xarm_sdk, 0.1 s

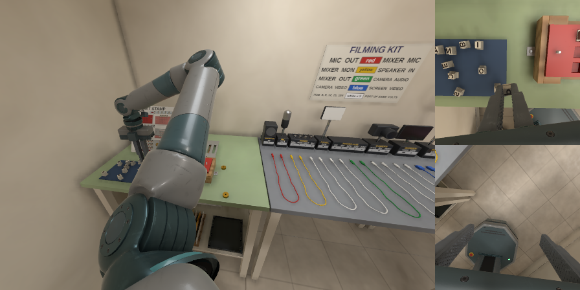R 514 -96 257, 0 0 -100, 0 -100 0, 128. L 81 745 112, -1 0 -100, 87 -50 -1, 15. Base. Head 60 31. Camera 100 80 527, 43 74 -51, 86 -50 0
right.set_servo_cartesian([514.4, -95.5, 256.9, 179.9, 0.1, -0.1])
right.set_gripper_position(850)
left.set_servo_cartesian([80.7, 744.8, 112.1, -179.5, 0.0, 60.2])
left.set_gripper_position(98)
base.move(0.0, 0.0, 0.0)
head.move(59.9, 30.7)

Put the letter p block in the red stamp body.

right.set_servo_cartesian([513.8, -95.5, 257.2, 180.0, 0.0, -0.1])
left.set_servo_cartesian([153.9, 717.4, 111.2, -180.0, 0.2, 87.8])
left.set_gripper_position(0)
